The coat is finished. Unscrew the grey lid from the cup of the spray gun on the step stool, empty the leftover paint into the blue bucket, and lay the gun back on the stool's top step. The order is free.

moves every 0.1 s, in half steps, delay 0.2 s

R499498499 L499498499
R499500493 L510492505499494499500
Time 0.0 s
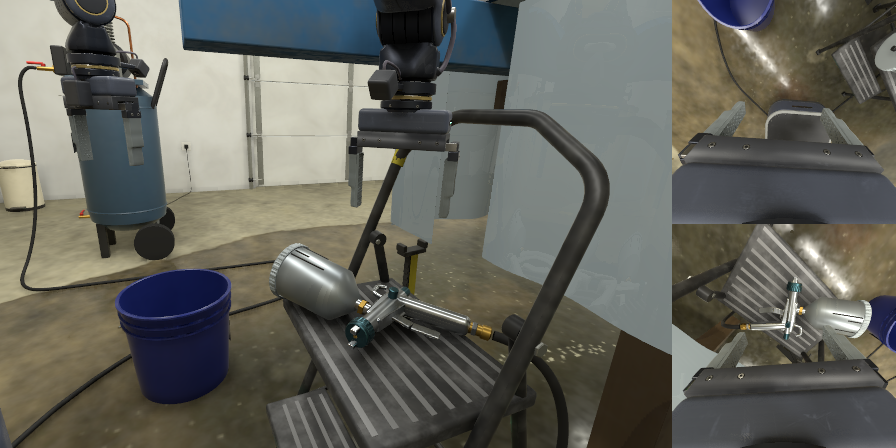C517 R519533373500600500408500538110e490437310 L404524406500600500592500462110e353427358

R498502480 L525482516500486497500
R499506466 L545474529500474494500
R497508452 L563468543499460493500
R498512440 L576474561498450489500
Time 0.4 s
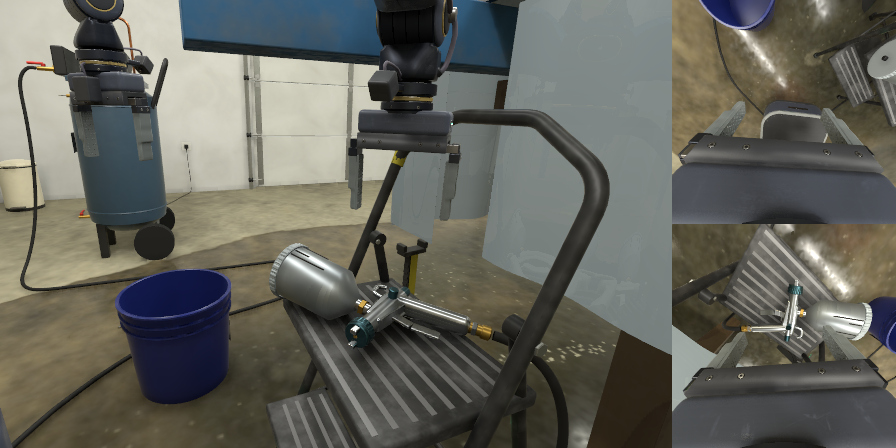C517 R519534370500600500408500538110e490437309 L408521408501600500595499469110e355428359

R497514430 L583484578499444487500
R497514428 L581502588499442487500
R497514430 L577518592496442487500
R497512436 L563530589498448489500
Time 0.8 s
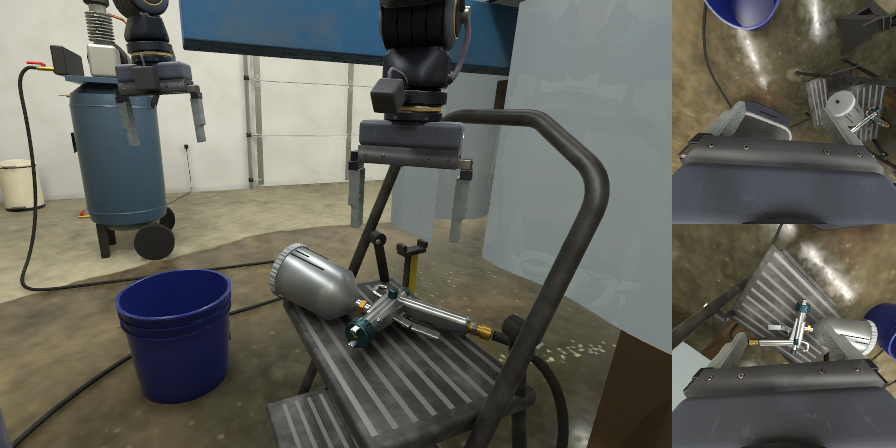C517 R519537357500600500408500538110e490433301 L425517423509600500599491507110e366434365

R496510445 L549538582499454490500
R498506462 L532534560500468492500
R498502477 L518524538500480494500
R498500489 L507512520502490496500
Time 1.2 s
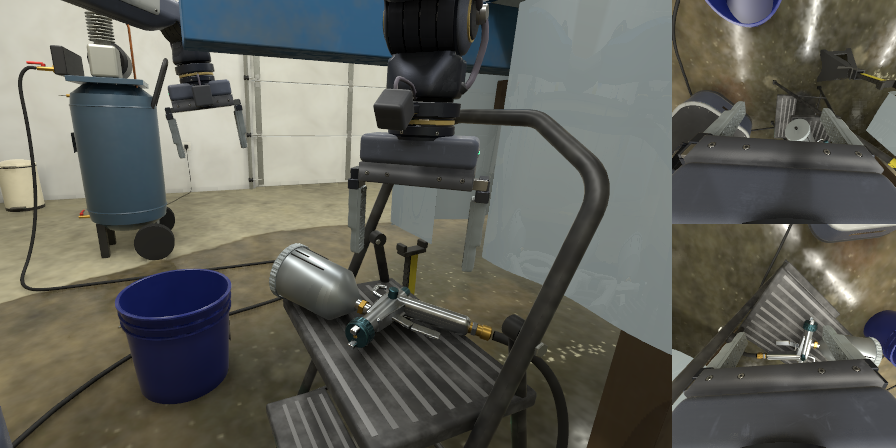C517 R518540344500600500408500538110e489430293 L437523440516599503589485542110e380451376

R497500494
hold
hold
L499498499
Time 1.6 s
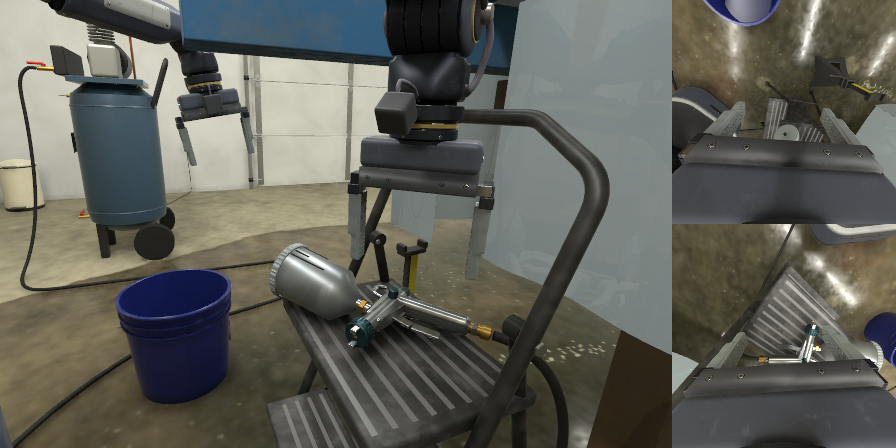C517 R518540342500600500408500538110e489429292 L439526444518598504586483548110e383457379

hold
hold
R497496500 L497496497
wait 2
R499498499
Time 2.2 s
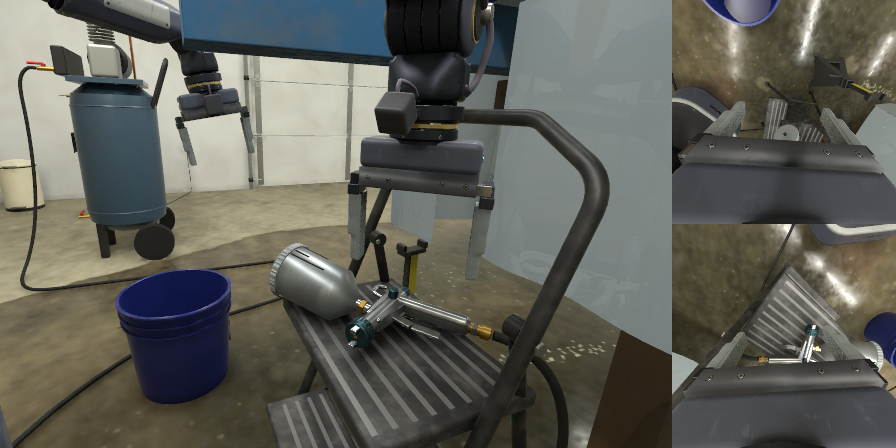C517 R518540342500600500408500538110e489429292 L439526444518598504586482548110e383457379

hold
R499500499 L497500500
R499508499e501512501 L497510500e501514501
R499524499e501528501 L499524499e501530501
R499538499e501540501 L499538499e501542501
R499548499e504546504 L499548499e500548503
